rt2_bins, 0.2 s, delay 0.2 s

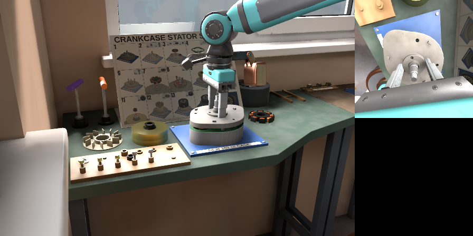R 626 -181 85, 0 0 -100, 43 -90 0, 57. Base. Camera 611 690 396, 14 -92 -36, -99 -14 -1

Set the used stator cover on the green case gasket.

0 128 128 128 128 128 128 147 128 128 128
